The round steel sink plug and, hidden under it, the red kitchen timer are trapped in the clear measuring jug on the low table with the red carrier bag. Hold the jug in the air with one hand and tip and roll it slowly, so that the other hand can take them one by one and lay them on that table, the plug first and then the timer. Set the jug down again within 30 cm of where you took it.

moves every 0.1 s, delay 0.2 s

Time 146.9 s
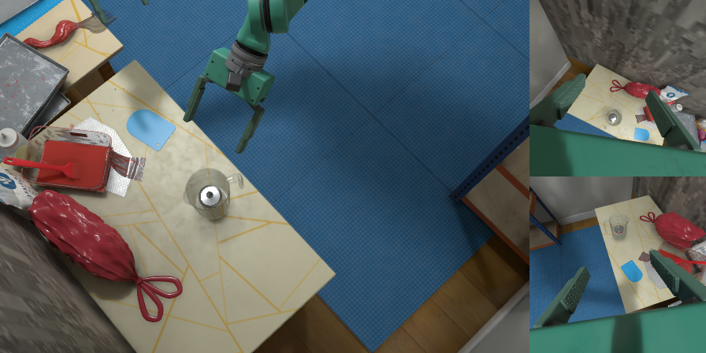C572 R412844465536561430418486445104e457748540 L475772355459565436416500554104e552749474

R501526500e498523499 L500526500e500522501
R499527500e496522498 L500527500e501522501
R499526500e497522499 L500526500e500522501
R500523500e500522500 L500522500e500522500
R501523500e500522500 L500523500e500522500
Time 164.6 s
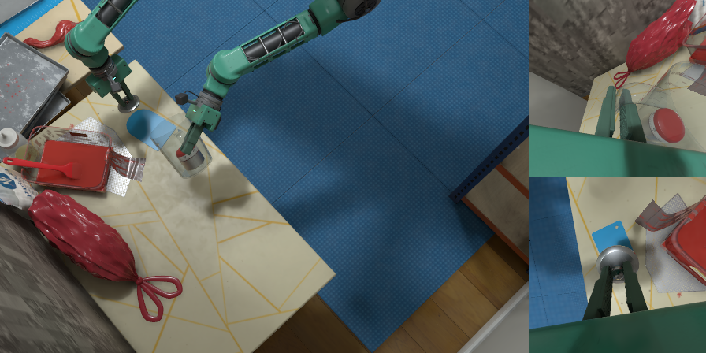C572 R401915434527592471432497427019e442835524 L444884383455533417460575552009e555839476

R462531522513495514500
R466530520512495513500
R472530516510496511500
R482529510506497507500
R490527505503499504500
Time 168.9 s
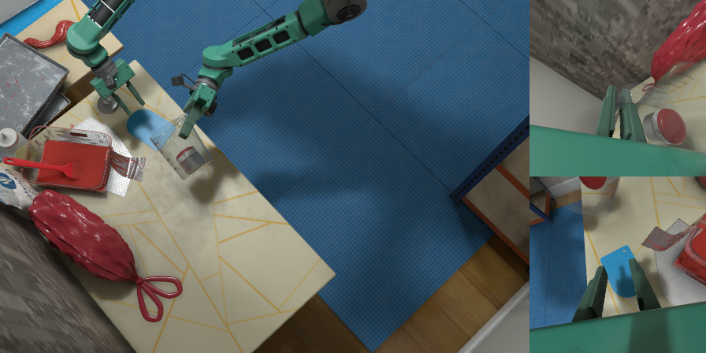C572 R409918429550568447426502433036e438835523 L444880393464492407462592507009e546839472

R523484485487505485500 L499497508490498498500
R524485485487505485500 L499497508490498498500
R525487481488505486500 L500497507491499499500
R526489477489504488500 L499497506493499499500
R526495474493503492500 L497497503495499497500
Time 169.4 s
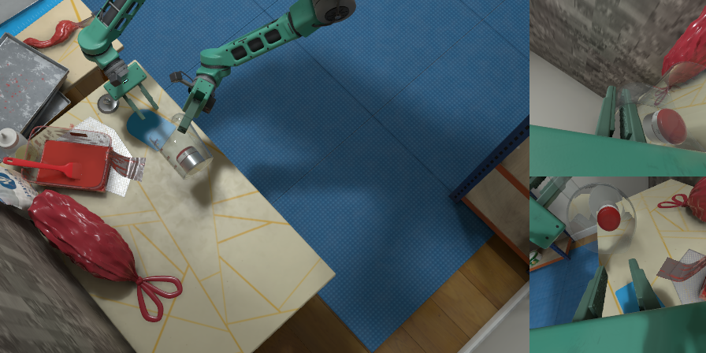C572 R421910422559540430421508439036e440836524 L443879398467477408465593490009e540838471

R524500473496501496500 L495497501497499495500
R521503474 L493496500499500493500
R518503477 L492496501499501492500
R511503486 L492496501499501491500
L491497501499500491500
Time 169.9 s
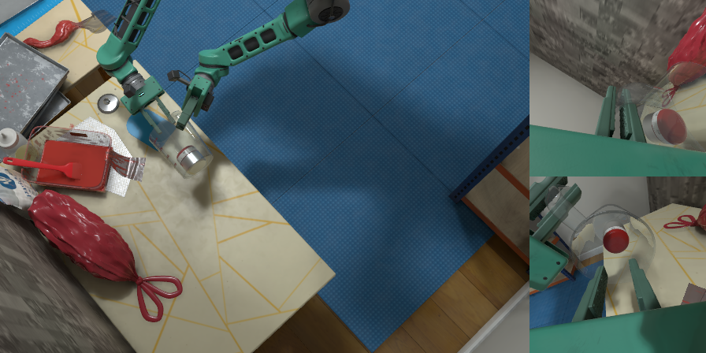C572 R433908409560524424420511441036e439835519 L442878399467473410471594483009e537838471

L490496502499499490500
R499500501 L488496502499499490500
L489496501499499490500
L490497500499499489500
L490497501499499489500
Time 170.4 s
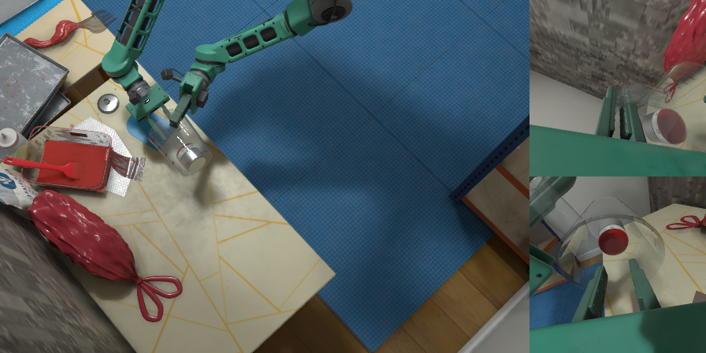C572 R436909406560525424420511441036e439834516 L437877400463479409487598482009e538838471

L490498502500499489500
L490499502500499490500
L490499501499499491500
L491499501499499491500
L492499501499498491500
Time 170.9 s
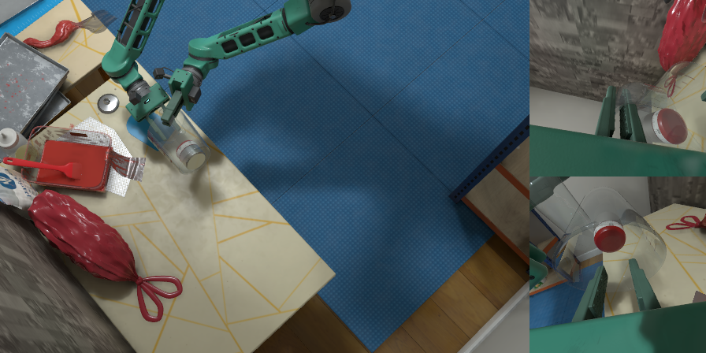C572 R436909406560525424420511441036e439834516 L432876401462486409505598483009e538838472

L493500501499498492500
L494500501500499493500
hold
hold
L500500500
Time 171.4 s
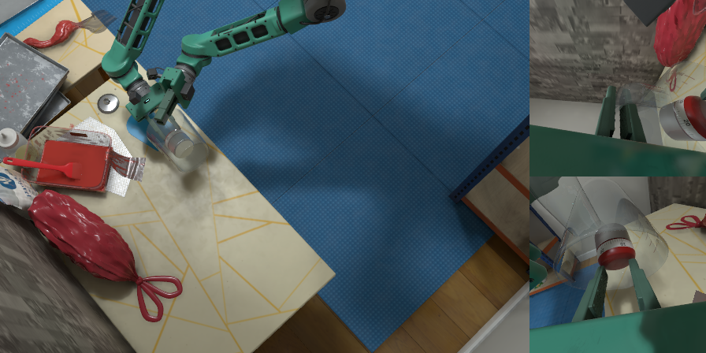C572 R436909406560525424420511441036e439834516 L428876401463490408519596481009e535838471

hold
hold
R497502504
R493505509
R491507513
R491507513
